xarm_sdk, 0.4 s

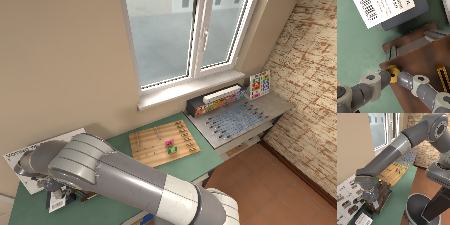R 327 619 193, 0 0 -100, 99 -15 0, 8, tips 0 -17 175, 30 117 163, 0 15 177, -30 117 163. Base. Camera 21 143 963, 71 -11 -70, -15 -99 0
arm.set_servo_cartesian([327.1, 619.1, 192.7, 179.9, -0.3, 81.4])
arm.set_gripper_position(46)
arm.move_thumb(0.0, -16.7, 174.9)
arm.move_index(30.3, 117.1, 163.5)
arm.move_middle(0.0, 14.8, 176.8)
arm.move_ring(-30.3, 117.3, 163.3)
base.move(0.0, 0.0, 0.0)

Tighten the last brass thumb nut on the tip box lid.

arm.set_servo_cartesian([325.2, 617.8, 187.3, 180.4, -0.1, 28.9])
arm.set_gripper_position(0)
arm.move_thumb(0.0, -14.9, 174.6)
arm.move_index(30.3, 110.8, 167.6)
arm.move_middle(0.0, 10.1, 175.7)
arm.move_ring(-30.3, 107.3, 170.4)
base.move(-0.1, 0.0, 0.0)
